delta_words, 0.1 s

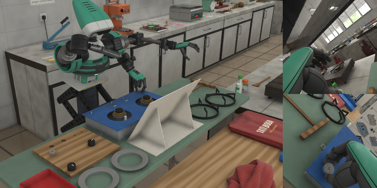R -14 781 1880, 0 100 1, 88 0 -47, 17, tips 8 30 123, 26 60 125, 4 64 126, -10 43 56, -22 42 51. L 362 646 2186, 69 71 -18, -69 71 16, 73, tips 15 -3 125, 21 -91 126, 4 -91 125, -12 -91 122, -27 -91 108. Base. Camera 872, 0 40 92, 100 0 0

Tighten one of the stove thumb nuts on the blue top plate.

R near 3 cw 1 open 2t499499500i499501500m500501500r500500500l500500500 L near 1 tipaway 0 close 1t500500500i500500500m500500500r500500500l500498499 B500500500
